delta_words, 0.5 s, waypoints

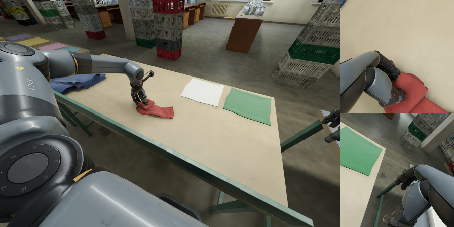R 529 314 210, 0 100 0, 69 0 72, 70, tips 17 4 123, 27 90 125, 6 90 124, -16 90 121. L -165 492 534, 32 90 -28, 66 -43 -62, 23, tips 17 -25 124, 25 -64 125, 6 -64 125, -14 -65 121. Base. Head 24 48. Camera 1314, 0 74 67, 100 0 0

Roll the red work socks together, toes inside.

R right 0 open 1t500500500i500501500m500500500r500500500 L right 4 near 5 tipnear 6 tipright 7 close 23t500489500i499510500m500511500r500509500 B500500500 E500500
